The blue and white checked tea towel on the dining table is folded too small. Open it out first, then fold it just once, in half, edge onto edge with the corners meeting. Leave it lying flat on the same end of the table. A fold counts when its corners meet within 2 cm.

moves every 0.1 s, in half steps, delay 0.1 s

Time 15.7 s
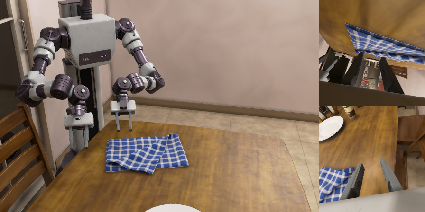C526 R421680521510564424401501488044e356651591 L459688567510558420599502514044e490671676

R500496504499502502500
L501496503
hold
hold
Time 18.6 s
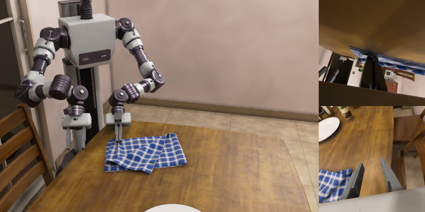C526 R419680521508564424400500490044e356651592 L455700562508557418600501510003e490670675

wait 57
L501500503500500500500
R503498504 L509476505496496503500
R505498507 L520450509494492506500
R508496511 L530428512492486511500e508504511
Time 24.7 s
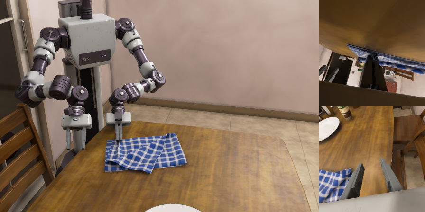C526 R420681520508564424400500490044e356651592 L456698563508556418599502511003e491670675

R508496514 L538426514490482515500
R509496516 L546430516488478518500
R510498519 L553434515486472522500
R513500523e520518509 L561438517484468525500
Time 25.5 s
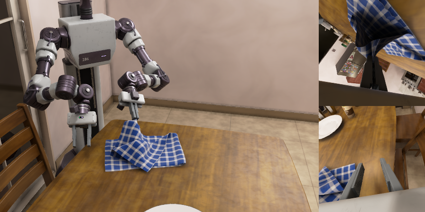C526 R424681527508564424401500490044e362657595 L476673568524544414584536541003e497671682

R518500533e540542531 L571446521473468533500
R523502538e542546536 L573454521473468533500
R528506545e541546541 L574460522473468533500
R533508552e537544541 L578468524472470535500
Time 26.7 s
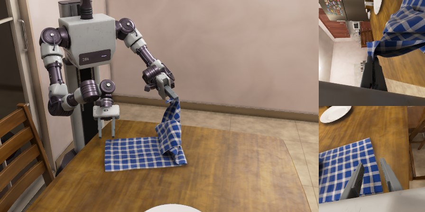C526 R445688555508564424401500490044e380677615 L522655581551521417508595529003e504674696

R541514559 L573482521465482531500
R526508539 L549486515476488519500
R509502516
hold
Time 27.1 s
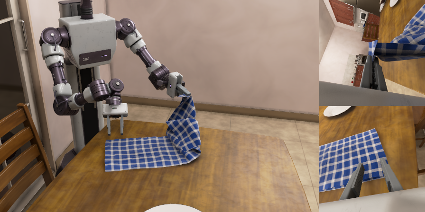C526 R452690564508564424401500490044e386679618 L535653585557514419489599509003e503677700

hold
hold
hold
hold
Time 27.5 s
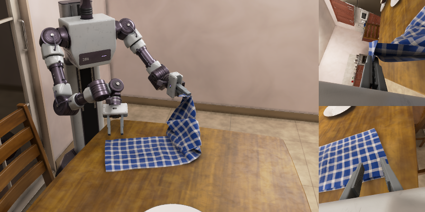C526 R452690564508564424401500490044e386679618 L534653585557514419489599509003e503677699

R497500501 L497496501
hold
hold
hold
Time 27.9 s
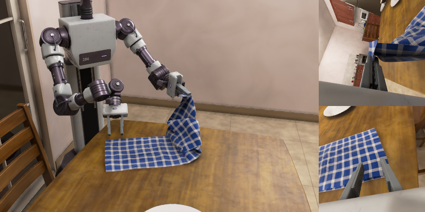C526 R452691564508564424401500490044e386679618 L534653585557514419489599509003e503677699

hold
R495520497500498500500
R494542494
R492552493500498500500
R493542496500498500493
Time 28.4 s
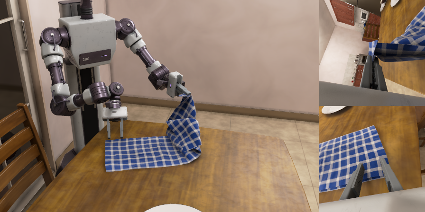C526 R451694564508564424401500489044e383678616 L534652585557514419489599509003e503677699

R494524499
R496510500500500500487
R499504502
R500504500501500498490
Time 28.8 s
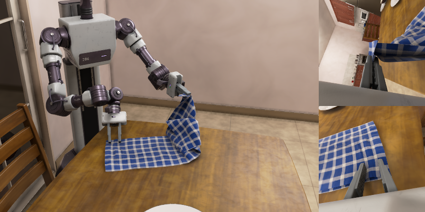C526 R450700563509564423401500489029e380675612 L534652585557514419489599509003e503677699

R501504498
R501504498502498501490
R498506499502498501500 L497498501
R498504499502500501491
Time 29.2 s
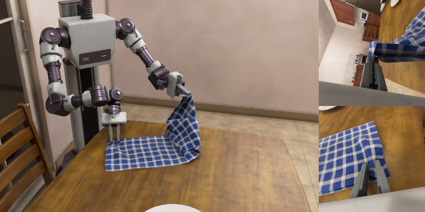C526 R451701562509564424401500488016e379675611 L534652585557514419489599509003e503677699

R498504499
R500504500500500500495
R500504500500498500495
R500504500
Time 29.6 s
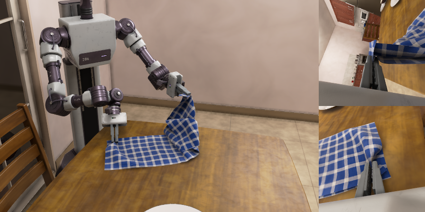C526 R451701562509564423401500489003e380674611 L534652585557514419489599509003e503677699

R500504500
hold
hold
hold
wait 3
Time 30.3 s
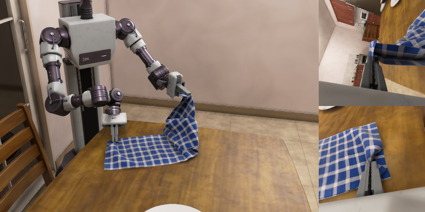C526 R451701562509564424401500488003e379674610 L534652585557514419489599509003e503677699

R495470493498498499500 L504490500490498510500
R491436484496496498500 L509480500480496523500
R488408473492494498500 L512472502475494529500
R485404469489494499500 L511466501472494530500
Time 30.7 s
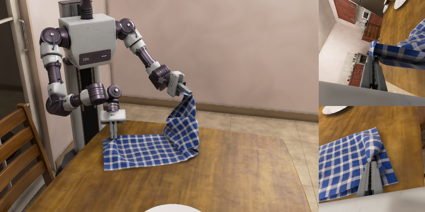C526 R450694559511563423401500486003e380675612 L536650584557513419480598501003e502677699

R484402459489492499500 L510462499472496530500
R481400451489490499500 L512458495471496532500
R477396442488490498500 L514452492470496534500
R477396437486488497500e484466462 L513448489469496536500
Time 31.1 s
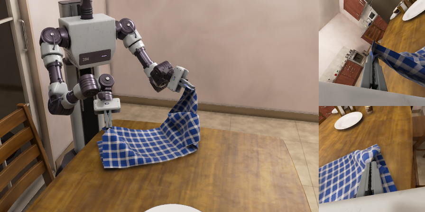C526 R447675550516557420402500480003e382674612 L538643584558510419460590482003e498678695

R475396434486488497500e481458455 L513446489470496534500
R473394433486488497500 L510446490469496536500
R476394435486488497500 L510446490469496536500
R478394436486488497500 L513444489469496536500
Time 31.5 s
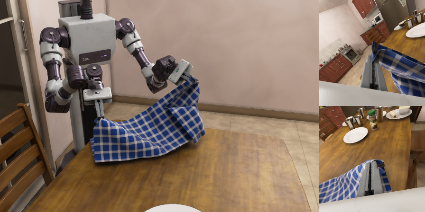C526 R443655537524550416404500473003e380668605 L541633581558507419440572464003e494677687

R481394435486490497500 L515440485471498532500
R486394438486490497500 L517436482473498529500
R494392440486492497500 L518428476477498526500
R501390444489492496500 L519422469480498523500
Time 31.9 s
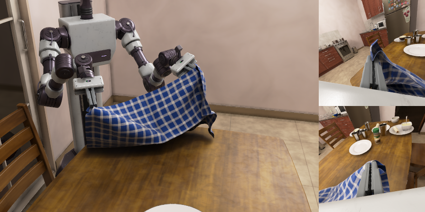C526 R440635524531541414406499466003e376655595 L544622577558504419428549451003e490673678

R508390443489492496500 L519416465483500518500
R515388444490492497500 L523414462486500517500
R517390443490494497500e492410473 L524410461486498517500
R520390447489494496500e502414483 L522408460486498517500
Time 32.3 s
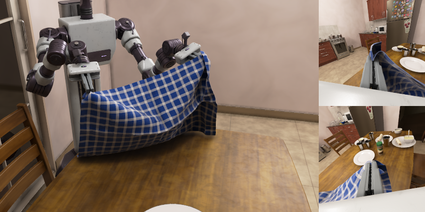C526 R442614512535535413408498462003e371636587 L548606570558503418423534446003e490661666

R519390444489494496500e508418486 L522410460485500515500
R519388444489492496500 L522408460485500515500
R519390444489492496500 L524410461487500516500
R521388445489494496500 L524408461487500516500
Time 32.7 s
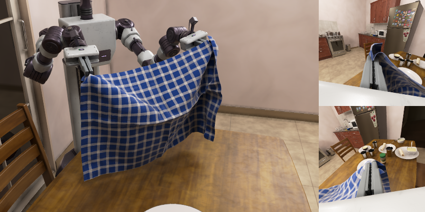C526 R446594500540528413409498458003e372619584 L553589561558501418420520444003e491644656

R521390445489494496500 L524410461487500516500
R518396451489496496500 L522416464487498516500
R513430468 L514440478490498510500
R505468491
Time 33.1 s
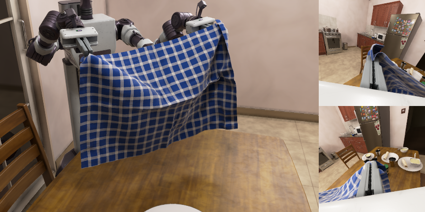C526 R449573488544522413411497455003e378599586 L557572552558501419419506442003e491622650

hold
hold
hold
R500500504
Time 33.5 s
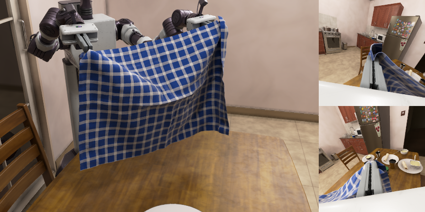C526 R450571488544521412411497455003e380595587 L558571552558500419419505442003e491618650

hold
L502498508
R500498504500498500500
L502500508
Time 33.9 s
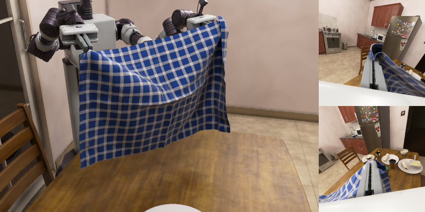C526 R450572488544521412411497455003e380596587 L558571552558500419419505442003e491618650

hold
L500498504
hold
hold
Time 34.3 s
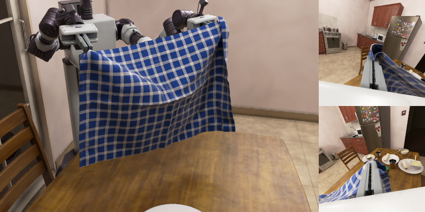C526 R450571488544521413411497454003e380595587 L558571552558500419419505442003e491618650

hold
hold
hold
hold
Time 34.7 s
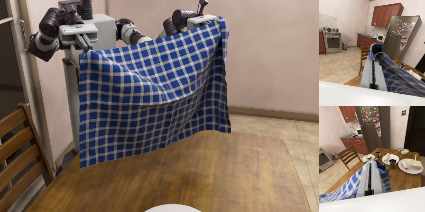C526 R450571488544521413411497454003e380595587 L558571552558500419419505442003e491618650

hold
hold
hold
hold
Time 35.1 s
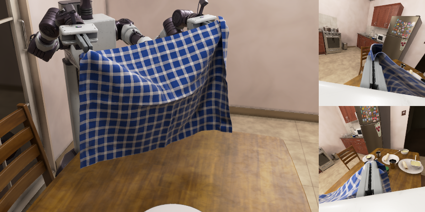C526 R450571488544521413411497454003e380595587 L558571552558500419419505442003e491618650

hold
hold
hold
hold
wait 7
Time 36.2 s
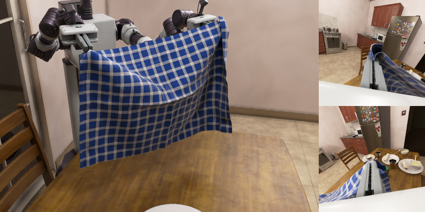C526 R450571488544521413411497454003e380595587 L558571552558500419419505442003e491618650

hold
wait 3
R511514504496498498500 L521518500
R523530504495498497500 L539536496498500499500
R529542502495498497500 L552552492496500498500
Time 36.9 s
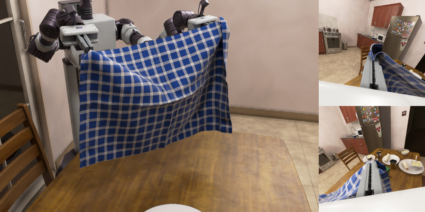C526 R451573488545520413412497453003e380596587 L560572552558500419419505442003e491618650

R530540503495496497500 L549552493
R523544508 L543552501496500498500
R514548512 L530550507
R505554521502500501500 L514560517
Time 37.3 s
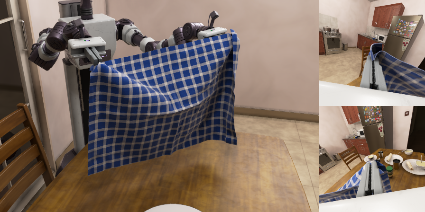C526 R457582488547517413412497452003e380604585 L570583550558498419419505442003e495620653

R496562528505502503500 L502564526498500499500
R486568538509502505500e481558497 L487568536
R478572545511502506500e476562498 L480568544
R470574550511500506500e469566499 L471570553e472598521
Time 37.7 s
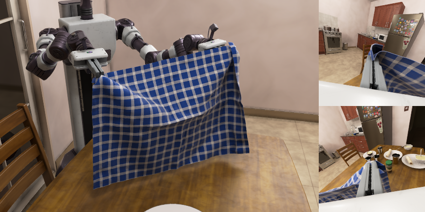C526 R456593492546520413412497453003e376614584 L570594554558497419419505442003e495633655

R468576555509500505500 L468570555e469596524
R464578558509500505500 L464574558e466598529
R464578558509502505500 L463572555e466588534
R465576556509502505500 L465574556
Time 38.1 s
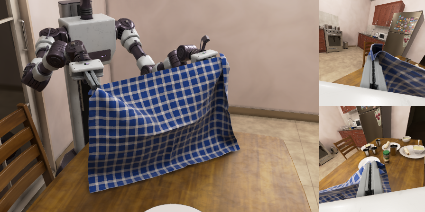C526 R449610503544528415412497453003e369628585 L563611565558497419419505442003e489653660

R465576556509502505500 L465572556
R465576556509500505500 L465572556
R465576556509500505500 L465572556
R464578558509500505500 L465574556
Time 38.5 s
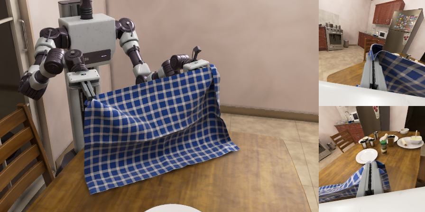C526 R442625514543533416411497454003e362640587 L557625576558497419419505442003e482670669

R464578558509502505500 L465574556
R466578559511502506500e491556525 L465572556
R466578559511502506500e495556527 L464574558
R467576557509502505500e493552530 L465572556
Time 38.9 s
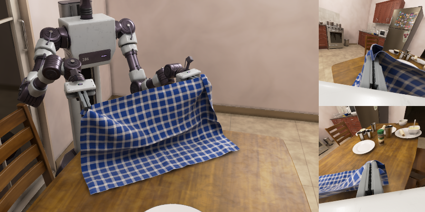C526 R435641525541539418411497454003e357651592 L549640587558497419419505442003e473683680

R465576556508502507500e485544528 L468572555
R464578558508500507500e466522520 L467572557
R465576556509500505500e446498507 L465572556
R465578556511502506500e436484497 L465574556
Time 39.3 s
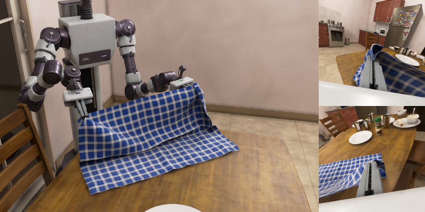C526 R428656535539545419411496455003e353660597 L543654598558497419419505442003e464692692

R464578558511502506500e435476498 L465574556
R464576558509502505500e434470500 L465572556
R467572552509500505500e440472501 L467568552
R478548536507500504500e464482499 L481544535
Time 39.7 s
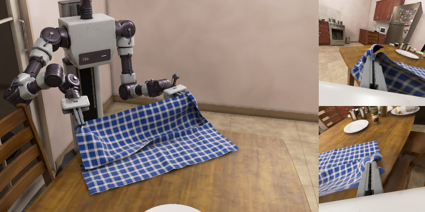C526 R421672546536550422410496456003e340656597 L535669609558497419419505442003e454698706

L494518515
hold
L502500501
hold
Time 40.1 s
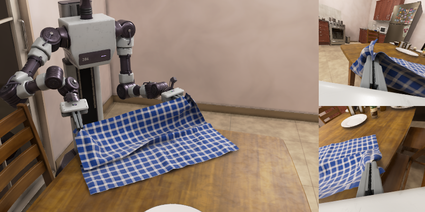C526 R419676549536553423410496456003e335654597 L534673611558497419419505442003e450700712

hold
hold
R502496505 L500498500
hold
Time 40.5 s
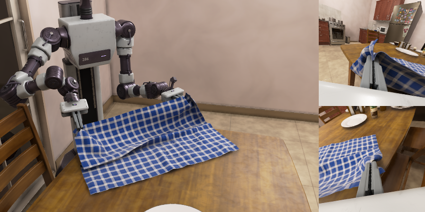C526 R419676549536553423411496456003e335654597 L534673611558497419419505442003e450700712

hold
hold
hold
hold
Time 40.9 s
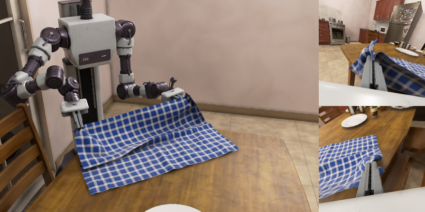C526 R419676549536553423411496456003e336654597 L534673611558497419419505442003e450700711

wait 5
R493512526498498499500e477494505 L496518520498502499500
R487528548498496499500e452498517 L492534539498504499500
R484534555498494499500 L492540548498504499500
R488526546 L492528539496504498500
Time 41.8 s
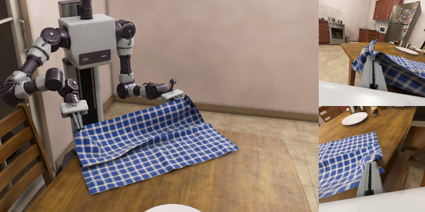C526 R418680554537552423411496454003e332653598 L533677615557496418418505443003e450701716

R491522536500496500500e449516531 L495526529498504499500
R497518535500494500500e449518536 L497526526498504499500
R496516532498494499500e449516543 L498522524
R496508528e463522539 L495518522498502499500
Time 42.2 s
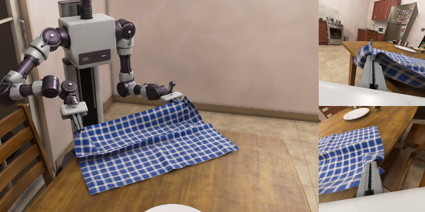C526 R416685561539553425413496451003e321656605 L532683621555495417417505445003e449701724

R493506521e480534537 L496514520498502499500
R490508518498498499500e497546539 L496514520498502499500
R492510519e507556545 L497516519
R487516527496496498500e515572561 L493522526496502498500e489498519
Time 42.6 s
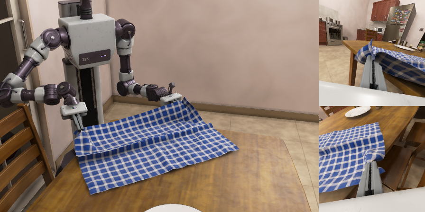C526 R415688566541552425414496450003e316662612 L531686625554493416416505446003e448701728

R485526540496496498500 L491530536495504497500
R480534548496494500500 L488536546493506496500
R479534550496494500500 L487538548491506495500
R482534549496494500500 L484538546489504494500
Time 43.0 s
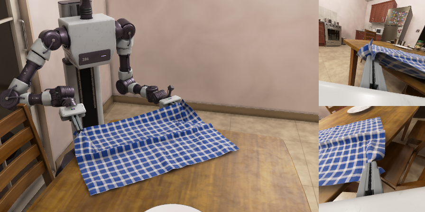C526 R412693574544551426416496447003e318675625 L529692632551490415415505448003e446701735

R486534551498494499500e481534581 L485538544489504494500
R490526540498496499500e483534584 L489528533493504496500
R492514523e491522559 L495514518
Re498506520
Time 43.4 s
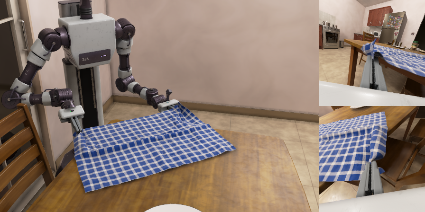C526 R409699583547550427417495444003e314682640 L526698639548483414413505450003e445700742

hold
hold
hold
hold
hold
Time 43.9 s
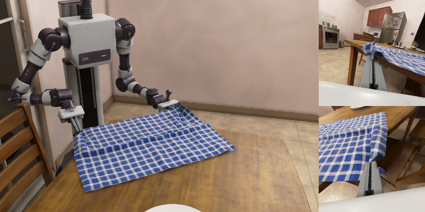C526 R409700583547550427417495444003e314682643 L526699639548483414413505450003e445700742

L500500500
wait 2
R501496503500500500508e500504504 L499498502500500500508
R503494504e503516527 L497500505
R500494504500500500516e509526555 L495504509500500500519
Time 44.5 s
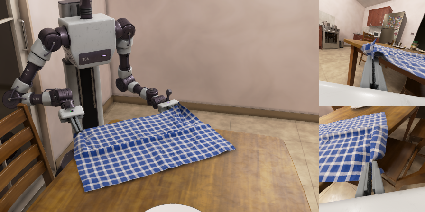C526 R409699583547550427417495444009e314683643 L526699639548483414413505450004e445700742

R497494505e512530566 L493506512
R497490505500500500516e516528563 L492504514503498499515
R501484503501502498500e529532564 L490504518507496499500
R499478502501504498510e545534568 L488504523512494500507
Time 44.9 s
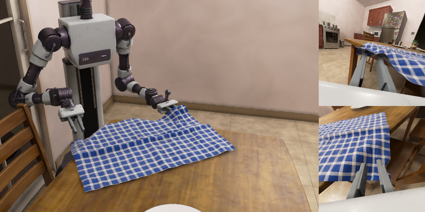C526 R409698583547550427417496444030e316688654 L525700641549484414414506450030e444700744

R500470500502504496500e558538564 L483508532520490502500
R503462495502506496506e567536548 L479506539526488503503
R508458486502506496500e577532522 L479496534529486505500
R517460477504506497505e584526496 L482484520529486505504
